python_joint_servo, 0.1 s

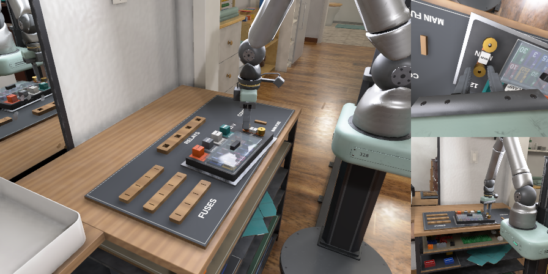R joints 78 25 -3 131 3 23 -13, 99 -370 70, 0 0 -100, 94 34 0, 30. Torso joints 481. Base. Camera 948 -71 521, -77 -41 -49, -47 88 0
arm.servo_j([1.370, 0.440, -0.047, 2.293, 0.046, 0.405, -0.228])
arm.gripper.move(0.030)
torso.move(0.481)
base.move(0.000, 0.000, 0.000)

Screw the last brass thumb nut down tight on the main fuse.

arm.servo_j([1.484, 0.444, 0.081, 2.291, -0.092, 0.409, -0.549])
